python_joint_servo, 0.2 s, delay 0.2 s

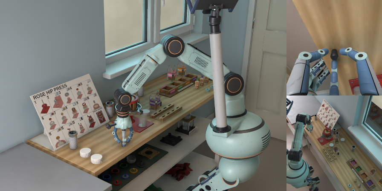R joints -51 44 89 -11 42 106, 322 439 26, 0 -1 -100, 68 -73 0, 34, tips 0 -26 147, 21 12 147, -21 12 147. Torso joints 240. Base. Camera -819 1816 1041, 55 -74 -39, -80 -60 1
arm.servo_j([-0.892, 0.770, 1.554, -0.194, 0.730, 1.852])
arm.gripper.move(0.034)
arm.move_thumb(0.000, -0.026, 0.147)
arm.move_index(0.021, 0.012, 0.147)
arm.move_middle(-0.021, 0.012, 0.147)
torso.move(0.240)
base.move(0.000, 0.000, 0.000)

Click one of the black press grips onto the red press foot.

arm.servo_j([-0.891, 0.772, 1.553, -0.195, 0.728, 1.852])
arm.gripper.move(0.025)
arm.move_thumb(0.000, -0.021, 0.147)
arm.move_index(0.017, 0.009, 0.147)
arm.move_middle(-0.017, 0.009, 0.147)
